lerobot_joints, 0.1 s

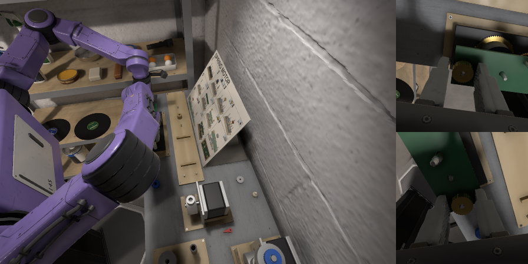R joints 116 2 62 94 96 76 -2, 424 66 113, 0 0 -100, 86 -52 0, 35. L joints 121 53 51 109 79 86 3, 483 248 113, 0 0 -100, -33 -94 0, 35. Torso joints 780. Base. Camera 374 -417 721, 29 54 -79, 87 -49 -2
{"right_j1.pos": 116.2, "right_j2.pos": 2.4, "right_j3.pos": 62.5, "right_j4.pos": 93.6, "right_j5.pos": 96.1, "right_j6.pos": 76.2, "right_j7.pos": -1.8, "right_grip.pos": 37, "left_j1.pos": 120.9, "left_j2.pos": 53.2, "left_j3.pos": 51.1, "left_j4.pos": 108.8, "left_j5.pos": 78.7, "left_j6.pos": 85.6, "left_j7.pos": 3.1, "left_grip.pos": 37, "t1.pos": 780.0, "forward.pos": 0.0, "left.pos": 0.0, "turn_left.pos": 0.0}

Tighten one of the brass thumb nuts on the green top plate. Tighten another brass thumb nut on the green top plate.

{"right_j1.pos": 115.5, "right_j2.pos": 2.8, "right_j3.pos": 63.2, "right_j4.pos": 93.6, "right_j5.pos": 94.7, "right_j6.pos": 77.1, "right_j7.pos": -34.7, "right_grip.pos": 37, "left_j1.pos": 119.7, "left_j2.pos": 53.7, "left_j3.pos": 52.6, "left_j4.pos": 108.8, "left_j5.pos": 77.5, "left_j6.pos": 86.5, "left_j7.pos": 35.9, "left_grip.pos": 37, "t1.pos": 780.0, "forward.pos": -0.1, "left.pos": 0.0, "turn_left.pos": 0.0}
